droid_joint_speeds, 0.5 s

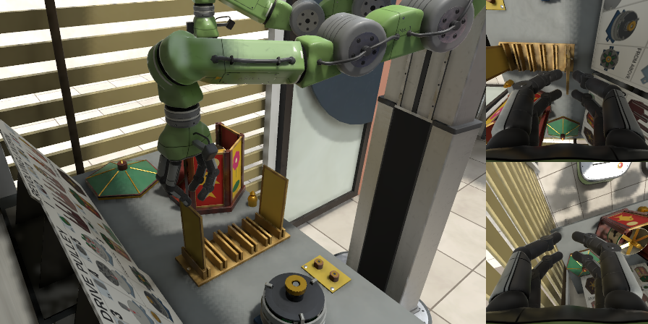R joints 30 -25 91 51 111 158 -2, 417 -388 288, 0 1 -100, 11 99 0, 15, tips 18 -16 147, 18 16 147, -18 16 147, -18 -15 147. L joints -9 40 26 29 141 118 -20, 655 101 200, -2 0 -100, 98 18 -2, 14, tips 18 15 146, 18 -15 146, -18 -16 146, -18 16 147. Torso joints 839. Base. Camera 841 677 610, -40 -77 -50, -89 46 1

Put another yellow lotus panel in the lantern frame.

[0.00, 0.00, 0.00, 0.00, 0.00, 0.00, 0.00, 0.88, 0.000, 0.000, 0.000, 0.000, 0.000, 0.000, 0.000, 0.000, 0.000, 0.000, 0.000, 0.000, 0.00, 0.11, -0.23, -0.04, 0.11, -0.21, 0.13, 0.89, 0.000, 0.000, 0.000, 0.000, 0.000, 0.000, 0.000, 0.000, 0.000, 0.000, 0.000, 0.000, 0.000, 0.000, 0.000, 0.000]
